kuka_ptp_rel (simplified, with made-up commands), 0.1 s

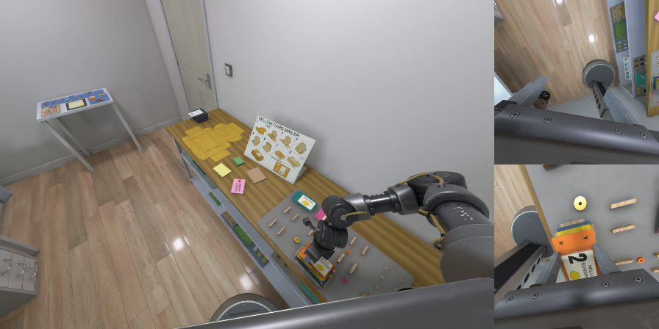R joints 61 48 -111 122 -61 -38 -55, 301 -296 89, 0 0 -100, 54 -84 0, 60. L joints -1 134 11 121 -71 41 134, 349 468 570, 0 0 -100, 0 -100 0, 110. Torso joints 922. Base. Head -7 46. Camera 130 -9 820, 69 -9 -72, -12 -99 0

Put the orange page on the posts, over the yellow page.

R: PTP_REL {A1 -0.27, A2 -0.08, A3 0.01, A4 -0.37, A5 0.32, A6 -0.08, A7 -0.39}
R: GRIP(58.9)
L: PTP_REL {A1 0.00, A2 -0.02, A3 -0.03, A4 -0.03, A5 -0.01, A6 -0.01, A7 -0.05}
